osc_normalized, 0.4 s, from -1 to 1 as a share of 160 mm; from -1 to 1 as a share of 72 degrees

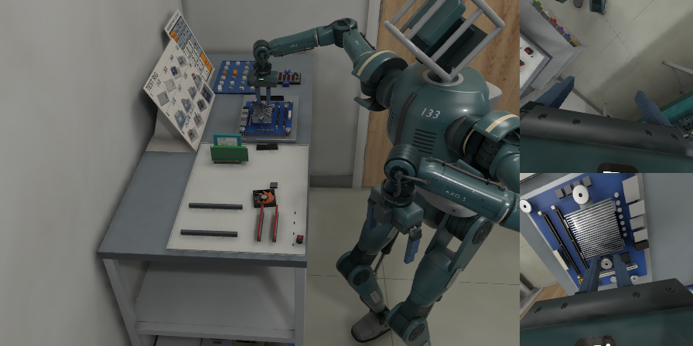R 196 -674 942, 0 0 -100, 76 -65 0, 26. L 413 263 1114, 0 0 -100, 0 100 0, 110. Base. Camera 1015 811 1916, -37 -70 -62, -87 50 -4

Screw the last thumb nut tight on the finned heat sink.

[0.000, -0.001, 0.001, 0.000, -0.001, 0.714, 0.53, 0.000, 0.000, 0.000, 0.000, 0.000, 0.000, -1.00, 0.000, 0.000, 0.000]
